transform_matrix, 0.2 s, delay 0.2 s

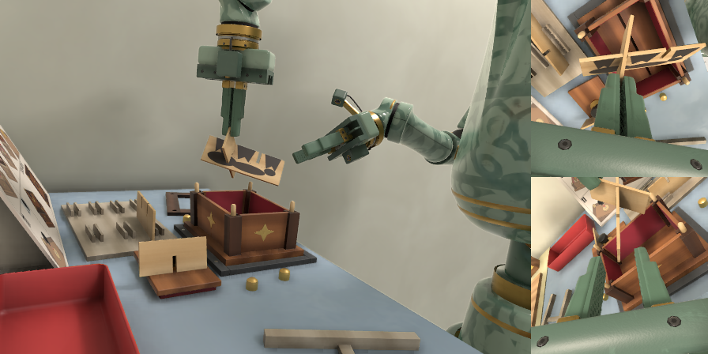R 378 121 154, 49 81 -32, 67 -58 -46, 30. L 462 227 188, 1 0 -100, -96 -28 -1, 3. Base. Camera 100 756 231, 48 -86 -18, -86 -50 9
right matrix: 0.559 0.671 0.487 0.378 -0.005 -0.585 0.811 0.121 0.829 -0.456 -0.323 0.154; gripper: 0.030
left matrix: 0.284 -0.959 0.007 0.462 -0.959 -0.284 -0.001 0.227 0.004 -0.007 -1.000 0.188; gripper: 0.003
base: 0.000 0.000 0.000

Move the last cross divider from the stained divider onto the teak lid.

right matrix: 0.598 0.632 0.492 0.388 -0.168 -0.502 0.848 0.119 0.783 -0.590 -0.195 0.149
left matrix: 0.438 -0.899 0.008 0.463 -0.899 -0.438 0.001 0.227 0.003 -0.008 -1.000 0.191; gripper: 0.000
